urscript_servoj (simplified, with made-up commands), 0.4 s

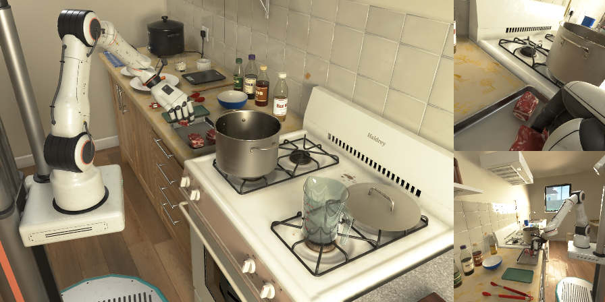R joints -62 21 107 -68 76 125, 462 403 61, 25 17 -95, 61 -79 2, 23, tips 21 35 176, 22 97 178, 9 62 92, -14 58 82, -31 58 74. Torso joints 536. Base. Camera 256 -1072 793, 22 83 -51, 97 -25 0
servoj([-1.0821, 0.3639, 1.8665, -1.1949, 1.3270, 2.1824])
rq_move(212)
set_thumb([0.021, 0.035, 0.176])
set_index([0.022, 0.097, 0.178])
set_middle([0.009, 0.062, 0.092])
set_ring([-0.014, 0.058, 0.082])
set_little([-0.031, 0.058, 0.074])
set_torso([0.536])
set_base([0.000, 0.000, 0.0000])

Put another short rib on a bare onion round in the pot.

servoj([-1.0674, 0.2651, 1.8089, -1.3599, 1.5541, 1.9619])
rq_move(239)
set_thumb([0.022, 0.046, 0.174])
set_index([0.023, 0.086, 0.176])
set_middle([0.009, 0.063, 0.089])
set_ring([-0.015, 0.060, 0.079])
set_little([-0.030, 0.059, 0.073])
set_base([0.000, 0.000, 0.0001])
